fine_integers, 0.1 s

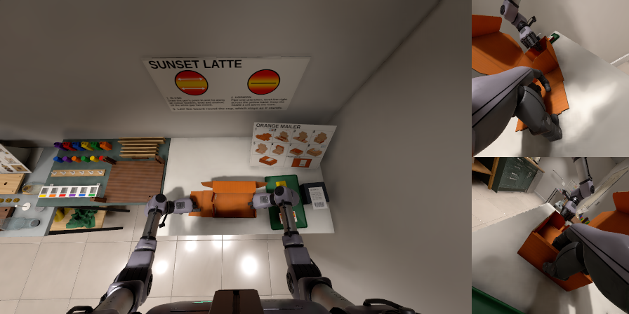R 291 -107 39, 1 21 -98, -8 98 21, 6, tips 16 37 123, 21 58 125, 5 57 124, -12 43 55, -28 41 51. L 278 242 4, 2 -20 -98, -11 97 -20, 30, tips 15 -15 108, 24 -78 110, 5 -44 75, -11 -40 67, -27 -37 60. Base. Camera 216 -1 976, 36 -1 -93, -2 -100 0
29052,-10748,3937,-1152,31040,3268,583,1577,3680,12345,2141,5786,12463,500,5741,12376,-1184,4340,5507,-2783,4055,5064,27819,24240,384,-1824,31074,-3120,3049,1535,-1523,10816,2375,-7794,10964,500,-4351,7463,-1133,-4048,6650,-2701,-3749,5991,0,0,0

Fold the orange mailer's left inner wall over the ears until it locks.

28603,-10725,2924,-1079,31286,3289,55,1591,4611,12099,2151,5351,12304,500,5603,12270,-1183,4273,5600,-2762,4062,5058,27607,23523,88,-1843,31057,-3307,3046,1511,-1516,10820,2375,-7722,10978,500,-4371,7393,-1135,-4048,6658,-2704,-3754,5991,-2,-8,-2
